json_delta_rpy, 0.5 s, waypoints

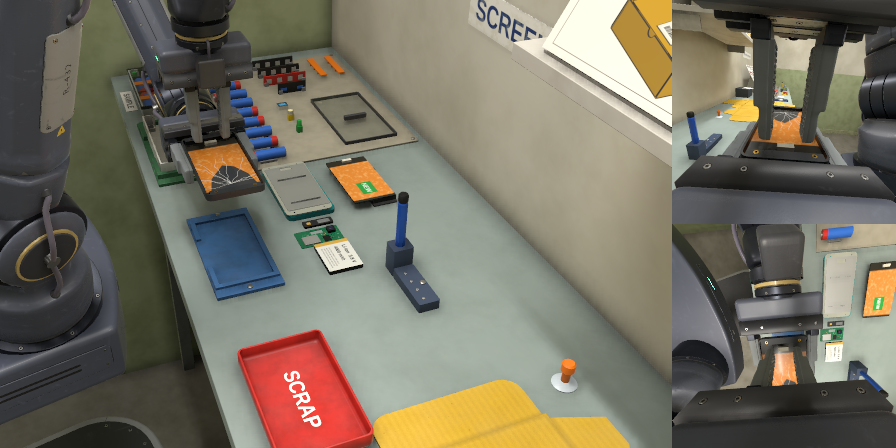R 329 -102 183, 0 0 -100, 98 -21 0, 26. L 321 -142 149, -20 -98 0, -98 20 0, 74. Base. Camera -14 -908 640, 46 68 -58, 83 -55 1

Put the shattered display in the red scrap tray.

{"right": {"position": {"x": -0.4, "y": 0.0, "z": -10.1}, "rotation": {"roll": 0.1, "pitch": 0.2, "yaw": 0.2}}, "left": {"position": {"x": 0.1, "y": -0.3, "z": 0.3}, "rotation": {"roll": 0.5, "pitch": -0.2, "yaw": 0.4}, "grip": 0.58}, "base": {"forward": 0.5, "left": 0.6, "turn_left": 0.0}}
